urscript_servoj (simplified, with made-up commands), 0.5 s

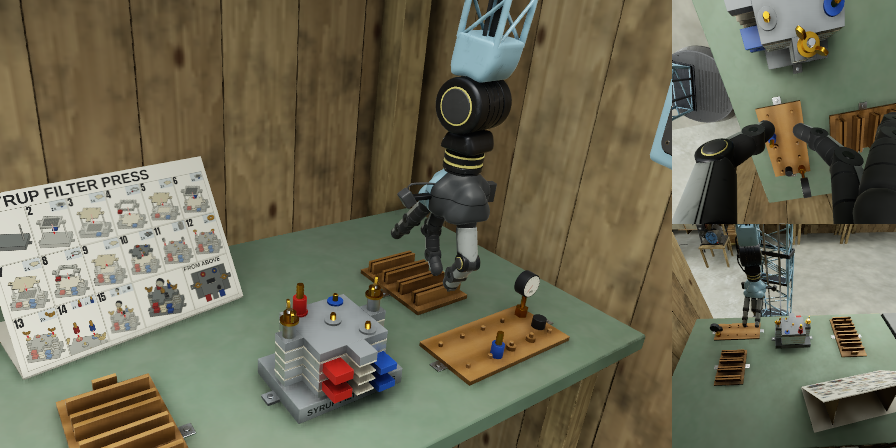R joints -20 59 1 114 -10 6 22, 582 209 1038, 3 1 -100, 99 16 3, 24, tips 0 -25 176, 30 124 158, 0 22 178, -30 124 157. Torso joints 904. Base. Camera -208 553 1481, 90 -18 -40, -17 -98 6
servoj([-0.3574, 1.0250, 0.0245, 1.9825, -0.1729, 0.1061, 0.3769])
rq_move(215)
set_thumb([0.000, -0.025, 0.176])
set_index([0.030, 0.124, 0.158])
set_middle([0.000, 0.022, 0.178])
set_ring([-0.030, 0.124, 0.157])
set_torso([0.904])
set_base([0.000, 0.000, 0.0000])

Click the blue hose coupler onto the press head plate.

servoj([-0.1766, 1.0980, 0.0014, 1.9991, -0.0481, 0.0443, 0.4751])
rq_move(216)
set_index([0.030, 0.125, 0.156])
set_ring([-0.030, 0.125, 0.157])
set_base([0.000, 0.000, 0.0002])
